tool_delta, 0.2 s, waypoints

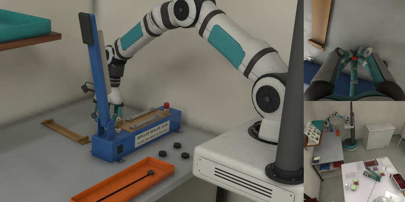R -129 679 1635, -10 99 -12, 96 13 27, 14, tips 0 -14 146, 14 -5 147, 9 13 146, -9 12 147, -13 -4 146. Base. Camera 1498, 2 33 94, 100 -5 0

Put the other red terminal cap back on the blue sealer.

R492496467500500500486t500513493i482506489m488485489r512484488l518506489 B500500500
